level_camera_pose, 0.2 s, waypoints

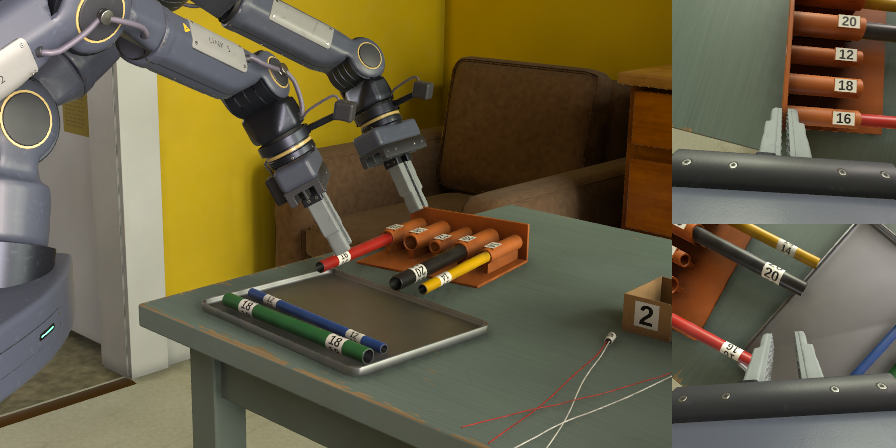R 5 386 1362, 48 88 -5, -6 -2 -100, 22. L 119 396 1604, 40 87 -29, -58 0 -81, 5. Camera 1236, 0 26 97, 100 0 0
R501596590548588495494498400022 L530599651540587471442500419005

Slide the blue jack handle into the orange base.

R499597583547586481470495405022 L530600651540587471441500419000
